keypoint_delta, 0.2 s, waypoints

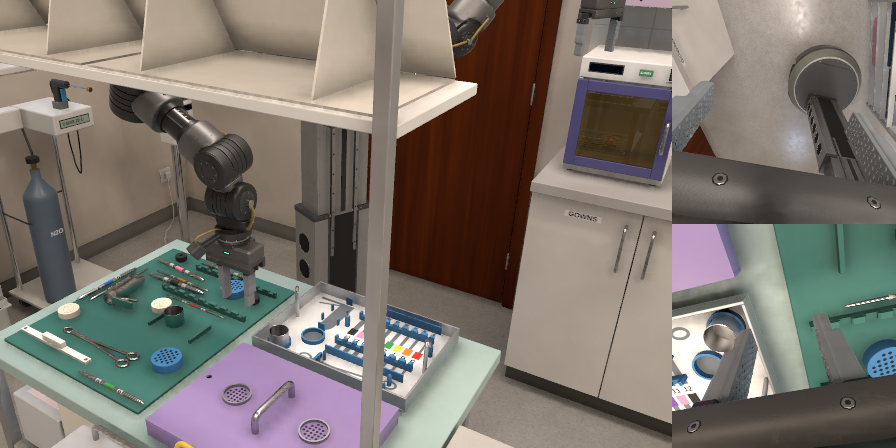R -187 655 1034, 0 100 0, -85 0 53, 48. L 630 249 1521, 0 100 0, -83 0 -56, 110. Base. Camera 760, 1 43 90, 100 -1 0

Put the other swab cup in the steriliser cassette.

R440503517500501500500500500 L500500500 B500500500
